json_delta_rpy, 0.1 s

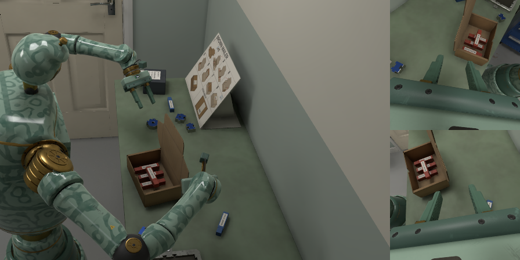R 512 -229 196, 23 72 -66, 97 -24 9, 53. L 494 226 212, 20 -73 -65, -98 -20 -7, 46. Base. Camera 18 -1159 1245, 35 70 -62, 92 -40 8

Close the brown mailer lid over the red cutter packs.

{"right": {"position": {"x": 18.6, "y": 8.6, "z": -5.9}, "rotation": {"roll": 3.6, "pitch": 0.8, "yaw": -0.7}, "grip": 0.53}, "left": {"position": {"x": 7.4, "y": -17.0, "z": 6.6}, "rotation": {"roll": -6.4, "pitch": 0.6, "yaw": -3.0}}}
